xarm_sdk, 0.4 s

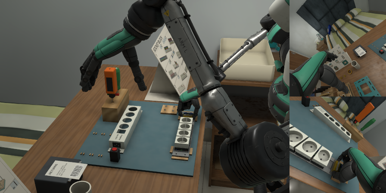R 388 -315 36, 0 -1 -100, 100 -3 0, 19, tips 15 23 124, 15 70 125, 6 45 63, -10 43 56, -22 42 51. L 497 299 462, 0 -1 -100, -100 0 0, 96, tips 15 12 123, 21 -106 124, 4 -106 125, -13 -107 122, -28 -104 102. Base. Camera 286 948 775, 20 -87 -45, -98 -20 -3
right.set_servo_cartesian([388.3, -315.1, 35.9, -180.0, 0.5, 88.3])
right.set_gripper_position(171)
right.move_thumb(14.8, 23.0, 124.1)
right.move_index(15.4, 69.9, 125.3)
right.move_middle(6.4, 44.7, 62.8)
right.move_ring(-10.3, 42.8, 55.8)
right.move_little(-21.9, 41.8, 51.1)
left.set_servo_cartesian([496.6, 298.8, 461.9, -179.7, -0.3, -90.0])
left.set_gripper_position(850)
left.move_thumb(15.1, 12.0, 123.1)
left.move_index(21.1, -105.7, 124.2)
left.move_middle(4.0, -106.2, 125.3)
left.move_ring(-12.5, -106.9, 121.6)
left.move_little(-28.1, -104.4, 102.2)
base.move(0.0, 0.0, 0.0)

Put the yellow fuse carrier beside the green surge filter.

right.set_servo_cartesian([387.8, -315.2, 36.0, -179.9, 0.5, 88.2])
right.set_gripper_position(160)
right.move_thumb(14.5, 22.5, 123.9)
right.move_index(15.3, 70.1, 125.4)
right.move_middle(6.3, 44.7, 62.8)
right.move_ring(-10.6, 43.2, 55.6)
right.move_little(-21.5, 41.7, 51.1)
left.set_servo_cartesian([496.3, 299.0, 462.1, -179.7, -0.3, -90.0])
base.move(0.0, 0.1, 0.0)
